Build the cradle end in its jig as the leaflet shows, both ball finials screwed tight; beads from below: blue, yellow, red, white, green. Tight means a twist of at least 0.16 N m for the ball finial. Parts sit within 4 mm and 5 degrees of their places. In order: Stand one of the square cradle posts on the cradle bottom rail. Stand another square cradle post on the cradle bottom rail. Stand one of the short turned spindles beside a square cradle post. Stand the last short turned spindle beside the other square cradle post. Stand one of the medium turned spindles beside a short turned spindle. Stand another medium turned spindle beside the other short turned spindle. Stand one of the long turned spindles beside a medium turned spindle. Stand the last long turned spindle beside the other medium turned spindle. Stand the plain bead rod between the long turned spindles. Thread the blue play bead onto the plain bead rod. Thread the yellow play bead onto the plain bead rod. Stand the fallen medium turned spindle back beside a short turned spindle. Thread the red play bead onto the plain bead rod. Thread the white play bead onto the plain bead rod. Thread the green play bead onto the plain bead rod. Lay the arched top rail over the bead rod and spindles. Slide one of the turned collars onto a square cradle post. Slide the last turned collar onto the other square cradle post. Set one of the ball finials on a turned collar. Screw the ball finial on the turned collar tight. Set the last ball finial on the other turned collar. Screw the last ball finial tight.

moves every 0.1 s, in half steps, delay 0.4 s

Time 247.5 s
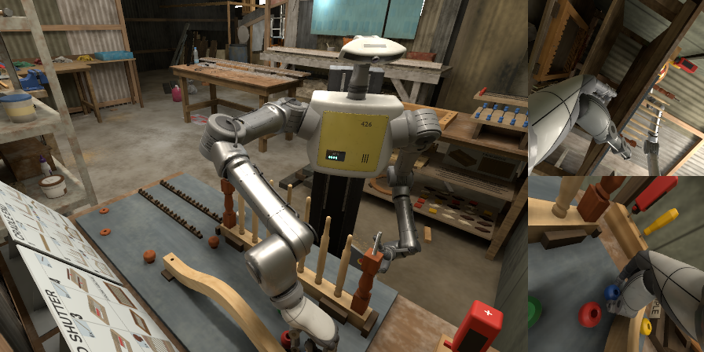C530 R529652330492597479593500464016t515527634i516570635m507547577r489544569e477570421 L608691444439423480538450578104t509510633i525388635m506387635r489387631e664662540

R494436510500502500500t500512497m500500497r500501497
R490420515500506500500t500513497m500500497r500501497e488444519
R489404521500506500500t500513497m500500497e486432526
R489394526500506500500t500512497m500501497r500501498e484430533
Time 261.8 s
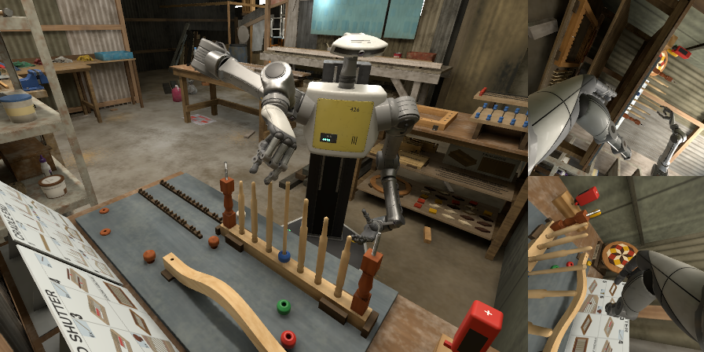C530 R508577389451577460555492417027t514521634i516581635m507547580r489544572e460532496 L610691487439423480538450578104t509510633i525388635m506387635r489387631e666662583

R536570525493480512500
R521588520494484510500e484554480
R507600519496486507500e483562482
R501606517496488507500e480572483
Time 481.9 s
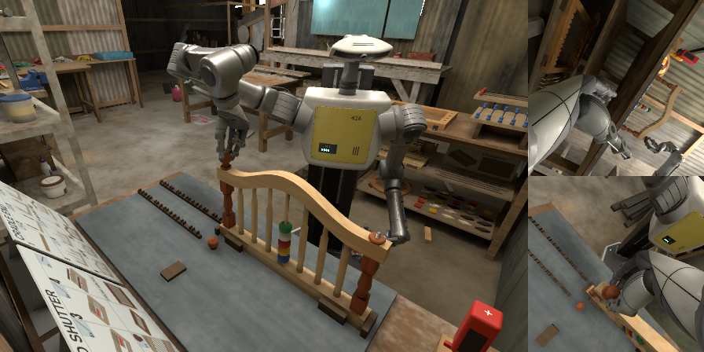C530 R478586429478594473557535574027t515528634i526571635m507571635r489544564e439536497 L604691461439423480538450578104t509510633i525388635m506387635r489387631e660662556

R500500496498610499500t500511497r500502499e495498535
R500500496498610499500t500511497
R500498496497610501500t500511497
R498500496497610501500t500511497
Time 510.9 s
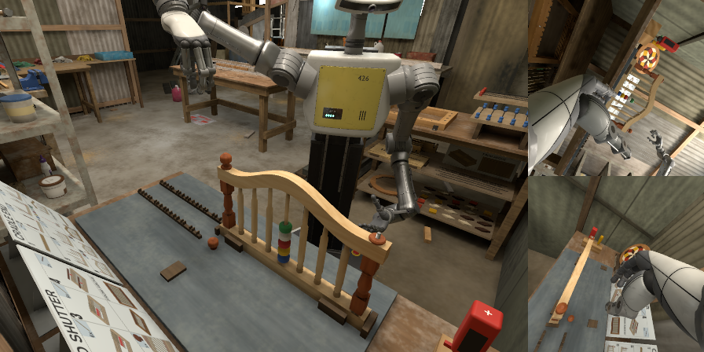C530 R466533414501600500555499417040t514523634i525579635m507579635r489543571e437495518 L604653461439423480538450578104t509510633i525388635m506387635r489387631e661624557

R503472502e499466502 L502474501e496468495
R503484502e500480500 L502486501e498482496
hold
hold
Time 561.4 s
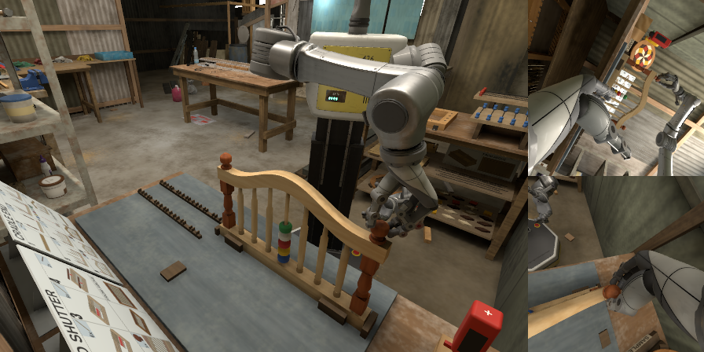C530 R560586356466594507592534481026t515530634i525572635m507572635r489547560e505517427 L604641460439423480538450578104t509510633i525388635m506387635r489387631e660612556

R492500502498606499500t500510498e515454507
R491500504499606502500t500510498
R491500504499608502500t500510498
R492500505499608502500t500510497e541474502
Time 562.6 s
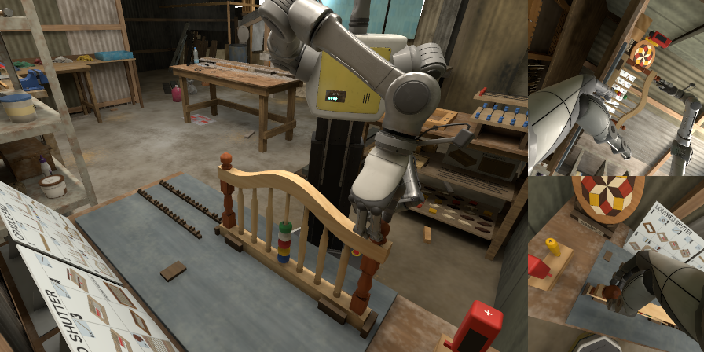C530 R559586355531594516417535456026t515529634i525572635m507571635r489547560e520498430 L604641460439423480538450578104t509510633i525388635m506387635r489387631e660612556

R500500507502554501500t500499500i500501500m500499500
R500500504502526501500t500499500i500502500
Rt500499500m500500499
R500500504500502500500t500499500i500502500m500500499
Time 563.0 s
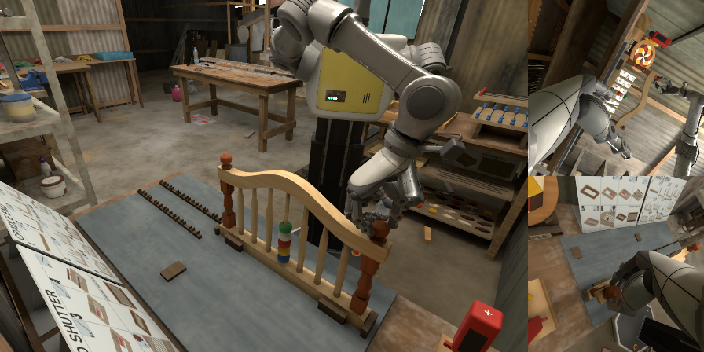C530 R559586356533594489411535528026t515530634i525570635m507572635r489547560e528500429 L604641461439423480538450578104t509510633i525388635m506387635r489387631e660612556

Rt500497500i500503501m500502500
Rt499495500i500506500m500505500r500499502
Rm500506500r500499505
Rt500498500i500502500m500503500r500499506
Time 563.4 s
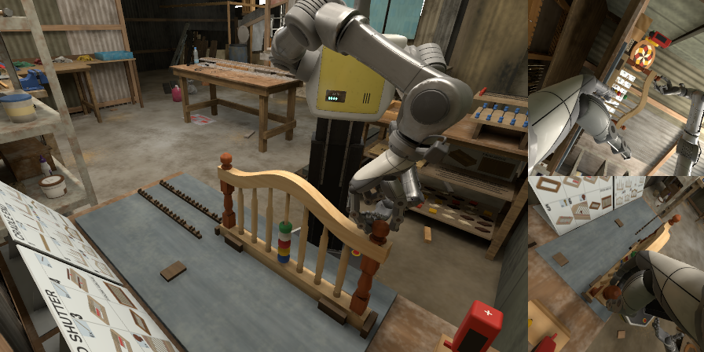C530 R559586356531594484417534543029t515527634i525573635m507573635r489547560e530502429 L604641460439423480538450578104t509510633i525388635m506387635r489387631e660612557

Rr500499506
R497498501501490503500r500499505
R498498499501476506500r500498504
R500500500504452509500r500499503
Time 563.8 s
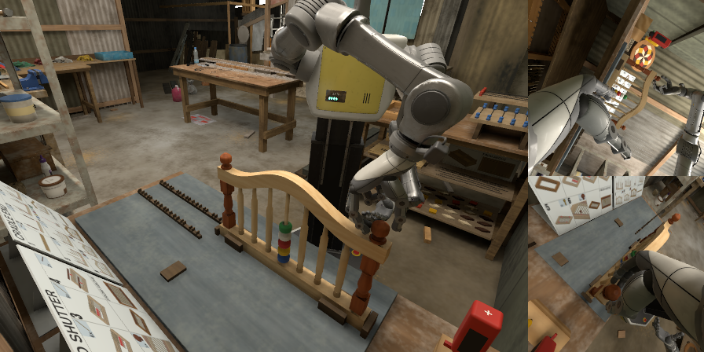C530 R559586356531594484417535543039t514523634i526578635m507578635r489546564e530501429 L605641460439423480538450578104t509510633i525388635m506387635r489387631e660612557

R503502499504426517500e511496502
R503502499502414520500
R504500500497412520500
R503498502494412517500e482464510
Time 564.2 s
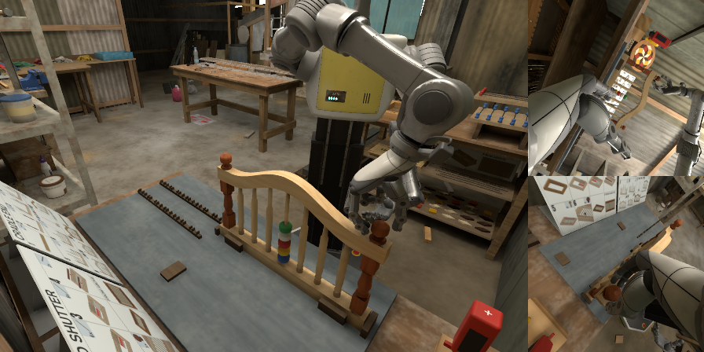C530 R559586355530595489411532532039t514523634i526578636m507578635r489544570e531502429 L604641460439423480538450578104t509510633i525388635m506387635r489387631e660612557

R501498503490414515500t500501500i500498500
R501498503492412509500t501504500i500495500m500496500
R501498503497414501500i500494500e441472511
R498498503499432497500t501504500i500494500m500496500
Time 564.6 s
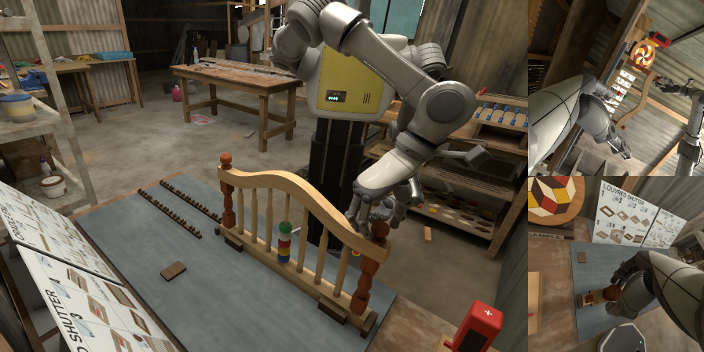C530 R560587356517598506406517471039t514523634i526578636m507578635r489544571e529497430 L605641460439423480538450578104t509510633i525388635m506387635r489387631e660612556

R498498503499456497500t501504500i500494499m500496500
R501498503498478499500i500499499m500496500
Rt500498500m500496500
Rm500496500
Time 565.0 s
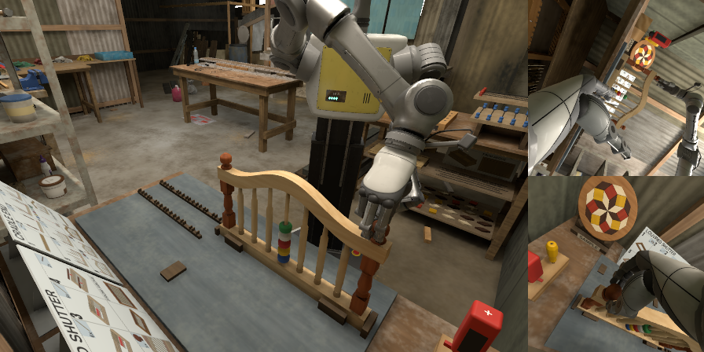C530 R560587356506599509442511420031t515526634i526573636m507575635r489544571e519490432 L604641461439423480538450578104t509510633i525388635m506387635r489387631e660612556

R498498503499500497500t500505499i500498499m500499499
R498498503t502520495i499491498m499493497r500500498
Rt503528492i498488497m499489495r500500497
R499498502500504500500t502525492i498487497m499488495r500500497
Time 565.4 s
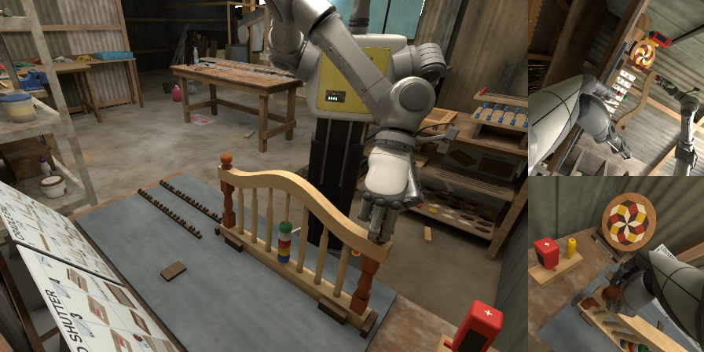C530 R560587356504599509454510412029t515527634i526572635m507571635r489544571e517490433 L604641460439423480538450578104t509510633i525388635m506387635r489387631e660612557

R499498502500510500500t502526491i498485495m500486494r500500497
R501498503500520500500t503529489i498483495m500485494r500500497
R501498503500530500500t503533487i497482494m500484493r500500497
R499498502500536500500t503534487r500500497e533506497
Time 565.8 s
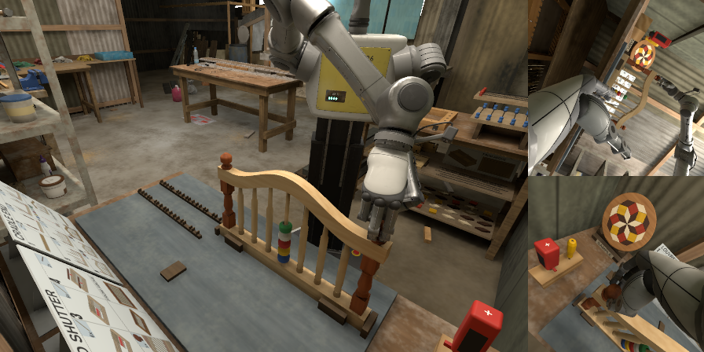C530 R560587356505599509454511412024t515530634i526571635m506570635r489544569e516490433 L604641461439423480538450578104t509510633i525388635m506387635r489387631e660612557

R501498503500538500500t503534487r500501497
R501498503502538501500t503534487r500501497
R501498503502536501500t503534486
R499498502500536500500t503534486r500501498
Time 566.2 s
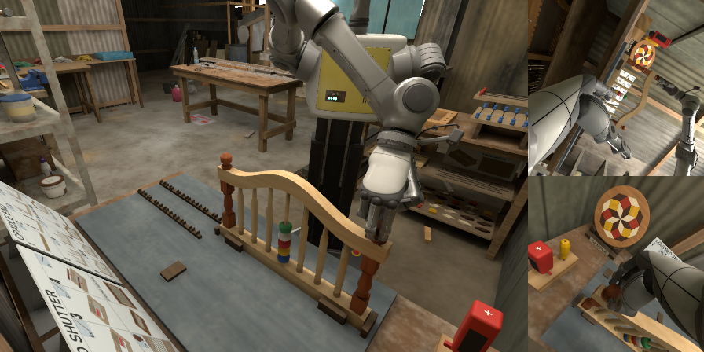C530 R560587356507599508440511421024t515530634i526570635m507570635r489544565e521491432 L604641461439423480538450578104t509510633i525388635m506387635r489387631e660612556

R501498503500538500500t503534486
R501498503500538500500t503534487r500501499
R501498503500538500500t503534487e519532488
R499498502500538500500t503534487
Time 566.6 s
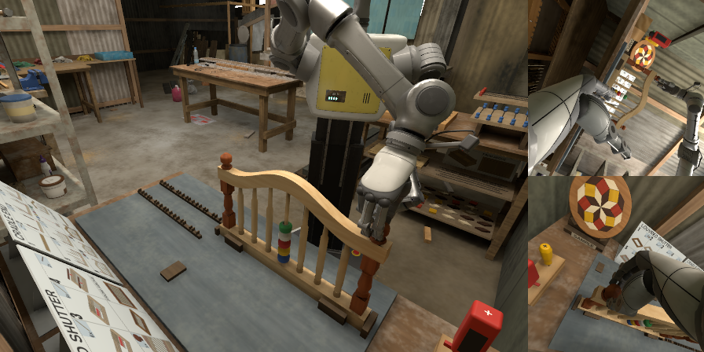C530 R560587356509599507421511440024t515530634i526570635m508570635r489545562e526493431 L604641460439423480538450578104t509510633i525388635m506387635r489387631e660612556

R499498502500538500500t503534486m498483493
R502498501500538500500t503533486
R502498501502538501500t503533487i496481494m499486494
R502498501502530501500t503533486
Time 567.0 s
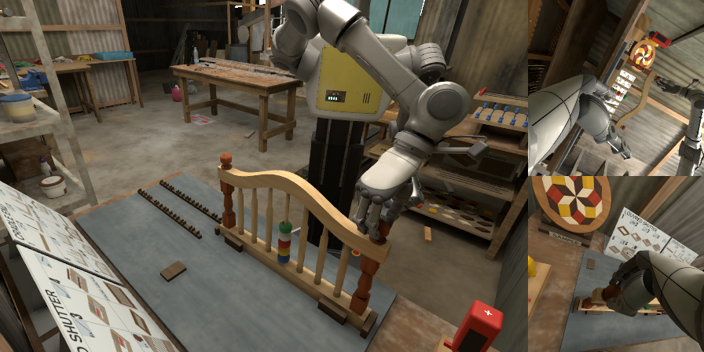C530 R560587356510599504408511463024t515530634i526570635m508570635r489546561e530498430 L604641461439423480538450578104t509510633i525388635m506387635r489387631e660612556

R502498501500520500500t503533487i496481493
R500498500500512500500t503532487i496480493
R500498500t502532487
Rt502532487
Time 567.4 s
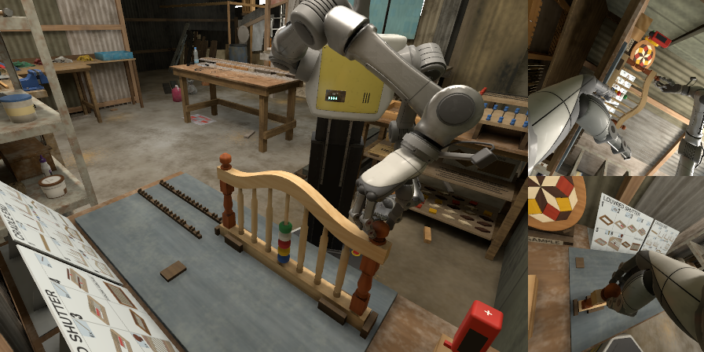C530 R559587356510599502401510488022t515531634i527571635m506568634r489546560e535503429 L604641461439423480538450578104t509510633i525388635m506387635r489387631e660612556

R502498501499504497500t502532487
Rt502532487
R499498502500500500500t502532487
Rt502532487
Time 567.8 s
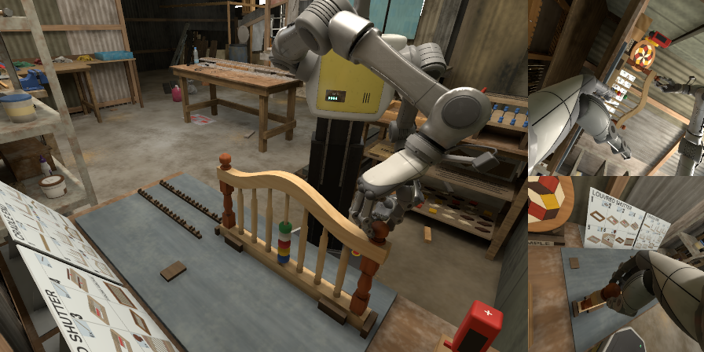C530 R559587356510600501401510494022t515531634i527571635m506568634r489546560e536504429 L604641461439423480538450578104t509510633i525388635m506387635r489387631e660612556

Rt502532487
Rt502532487m500487495
R499498502500500500500t502532487
Rt502532487
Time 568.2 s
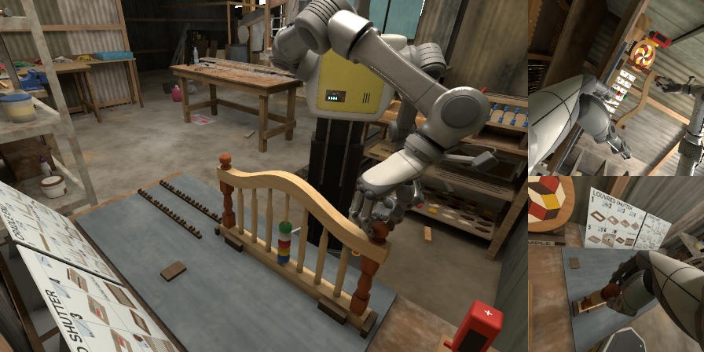C530 R560587356510600501401510493022t515531634i527571635m506568634r489546560e536503429 L604641461439423480538450578104t509510633i525388635m506387635r489387631e660612556

Rt502532487
Rt502532487
Rt502532487
Rt501519494i497488496m499493497
Rt500502500i500499500m500499500
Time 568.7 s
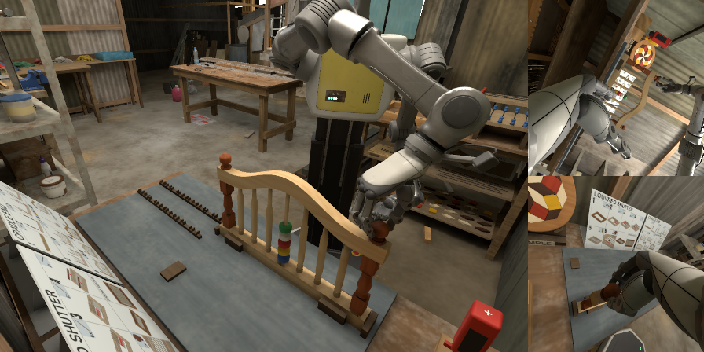C530 R559587356510600501401510492022t515531634i527571635m507568634r489546560e535503429 L604641461439423480538450578104t509510633i525388635m506387635r489387631e660612556

Rt500499500i500501500m500501500
hold
Rt500500499i500501500m500501500
hold
Rt499496500i500504500m500504500
Rt499492500i499508500m500510500r500498505
R498498503m500511500r500499506
Rt499496500i499503499m500506500r500499506
Rt500500501i499499500r500499506
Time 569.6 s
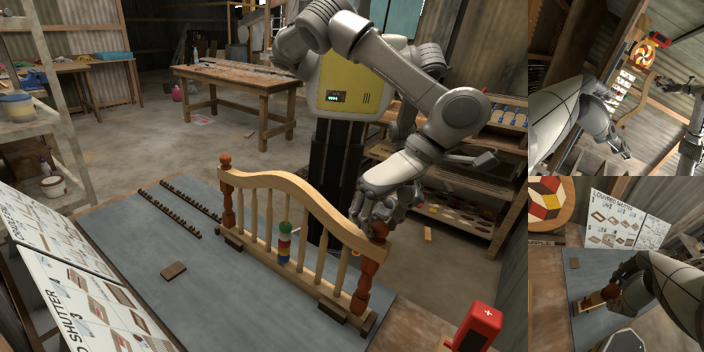C530 R560587356510600501401510493028t515528633i527574636m507570635r489546560e536503429 L604641460439423480538450578104t509510633i525388635m506387635r489387631e660612556

Rm500499500
Rt500501500
Rr500500501
hold
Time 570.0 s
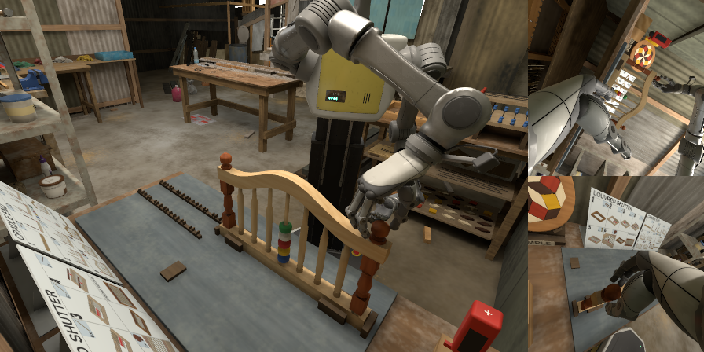C530 R560587356510600501401510493044t514521634i526581635m507581635r489544567e535503429 L604641460439423480538450578104t509510633i525388635m506387635r489387631e660612556

hold
R499498502499492497500i500499500
R501498498499476497500t500505500i500496500m500498500
R498498499500446500500t500501500i500499499m500499500
R499498502500418500500i500500499e445460508
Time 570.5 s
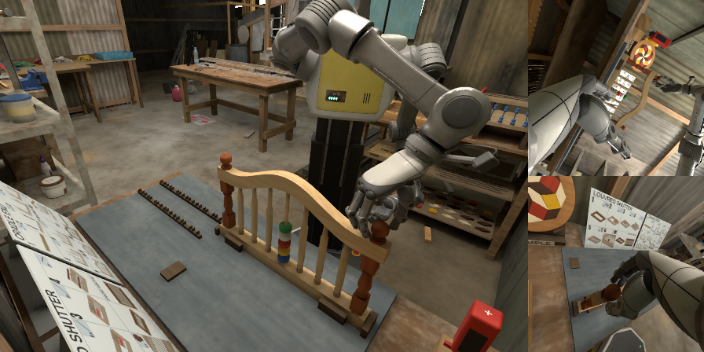C530 R560587356510600501401510493042t514522634i526580636m507580635r489543571e535503429 L604641460439423480538450578104t509510633i525388635m506387635r489387631e660612556

R499496502498408499500i500502500
R500498504498406499500t500501500i500499500m500499500
R500498504499406497500t501504500i500497500m500496500e425478510
R501498503501410498500i500496500
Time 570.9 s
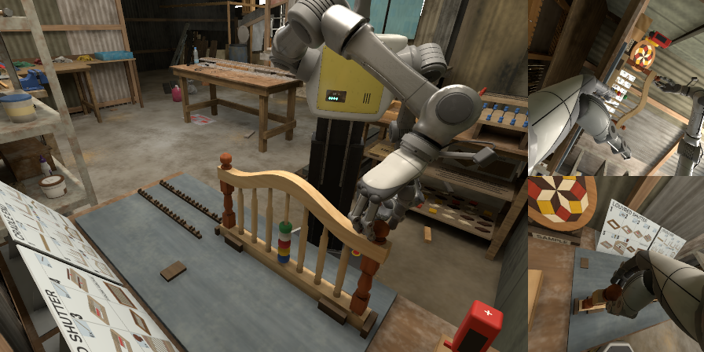C530 R560587355509599505411511456038t514524634i526578635m507579635r489543571e528497430 L605641460439423480538450578104t509510633i525388635m506387635r489387631e660612557

R501498503498430499500t501504500i500497500m500496500
R498498503499458497500t501503500i500496500m500496500
R498498503499480497500t500503500i500496500m500496500
Rt501503500i500496500m500496500
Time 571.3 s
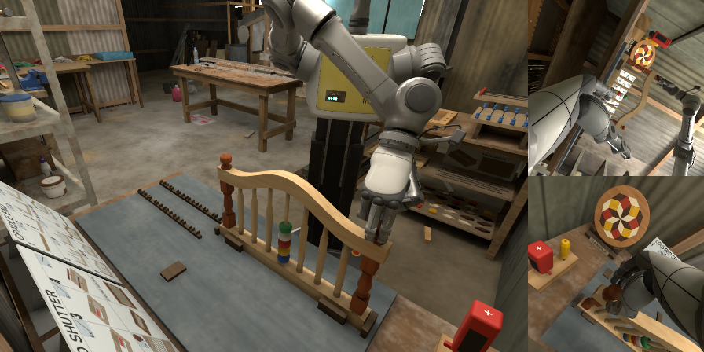C530 R560587356504599510460511409033t515526634i526575635m507576635r489543571e513492432 L604641461439423480538450578104t509510633i525388635m506387635r489387631e660612557

Rt500505499i500498500m500498500
Rt502519495i499492498m500492497r500500498
Rt503532488i498486495m499486494r500500497
Rt504534486i498484494m499484493r500500497
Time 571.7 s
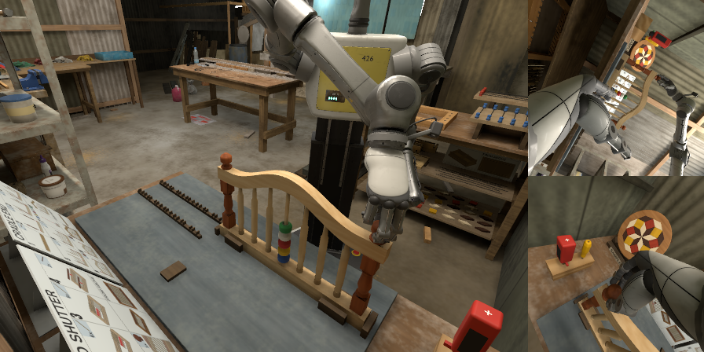C530 R560587356502599510479510403028t515529634i526572635m507572635r489543571e507493433 L604641460439423480538450578104t509510633i525388635m506387635r489387631e660612557

Rt504534486i497482494m499482493r500500497
R502498501t503534487r500500497
Rt503533487r500500497
Rt503534486r500501497
Rt503534486r500501497
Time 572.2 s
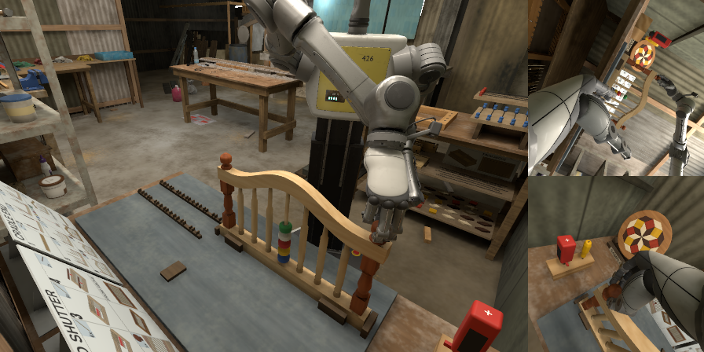C530 R560587356503599510479510403024t516532634i526571635m506571635r489544567e507493433 L604641461439423480538450578104t509510633i525388635m506387635r489387631e660612557

Rt503535486i498483495r500501497
R499498502500504500500t503535486
R499498502500508500500t503534486r500501498
R501498503502516501500t503534486
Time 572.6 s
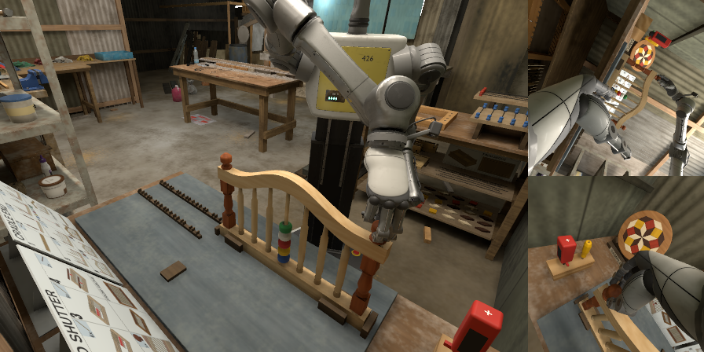C530 R560587356503599510479510403024t515531634i525571635m506571635r489544563e507493433 L604641461439423480538450578104t509510633i525388635m506387635r489387631e660612556

R501498503500528500500t503535486r499502499e528498496
R501498503500534500500t503535486
R501498503500536500500t503535485
R502500501500536500500t503535485i496483494m501485493
